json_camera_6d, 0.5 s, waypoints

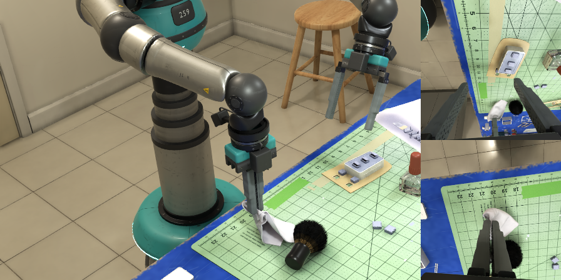R 81 118 1189, 10 84 53, 85 -35 39, 2. L 286 -44 1358, -24 96 15, 75 28 -60, 80. Camera 1571, -10 -84 -53
{"right": {"position": [0.081, 0.118, 1.189], "rotation": [-0.514, -0.409, 0.754, 0.852, -0.348, 0.392], "gripper": 0.002}, "left": {"position": [0.286, -0.044, 1.358], "rotation": [0.613, 0.030, 0.789, 0.754, 0.277, -0.596], "gripper": 0.080}}

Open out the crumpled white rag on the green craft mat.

{"right": {"position": [0.122, 0.045, 1.192], "rotation": [-0.834, -0.215, 0.508, 0.541, -0.499, 0.677], "gripper": 0.002}, "left": {"position": [0.286, -0.044, 1.358], "rotation": [0.613, 0.030, 0.789, 0.754, 0.277, -0.596], "gripper": 0.080}}
